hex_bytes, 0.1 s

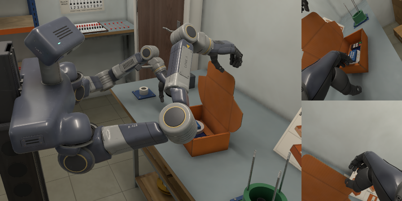R 278 401 1021, 40 90 20, 84 -44 31, 30, tips 15 24 124, 21 69 125, 4 69 125, -13 70 122, -28 72 109. L 81 627 1168, 9 99 -11, -69 14 71, 74, tips 14 -3 124, 21 -91 126, 4 -92 125, -13 -92 122, -28 -93 108. Base. Camera 727, 0 47 88, 100 0 0

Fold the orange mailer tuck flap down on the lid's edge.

7F97D08628007F3819BD87FE8348008007C98028007D17FA8007B48007FF7C28007FB81083C8008008003B8800800800800800800800800800800800800800800800800800800
